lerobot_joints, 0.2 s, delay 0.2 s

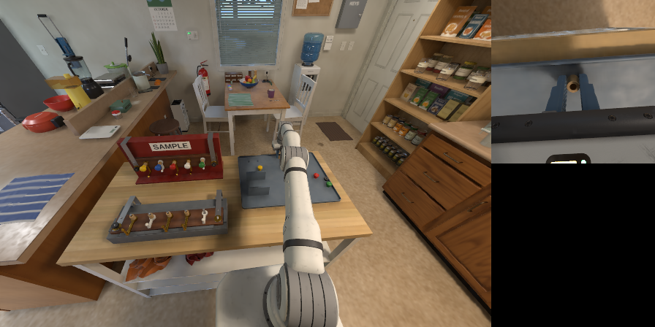R joints 14 76 31 1 69 -13, 813 -181 23, 6 0 -100, -1 -100 0, 16. Torso joints 554. Base. Camera 6 140 731, 73 -9 -68, -12 -99 0
{"j1.pos": 13.7, "j2.pos": 76.3, "j3.pos": 31.3, "j4.pos": 0.6, "j5.pos": 69.3, "j6.pos": -13.4, "grip.pos": 15, "t1.pos": 553.7, "forward.pos": 0.0, "left.pos": 0.0, "turn_left.pos": 0.0}

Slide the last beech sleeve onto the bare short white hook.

{"j1.pos": 13.6, "j2.pos": 74.5, "j3.pos": 33.5, "j4.pos": 0.5, "j5.pos": 68.9, "j6.pos": -13.3, "grip.pos": 9, "t1.pos": 553.8, "forward.pos": 0.1, "left.pos": 0.0, "turn_left.pos": 0.0}
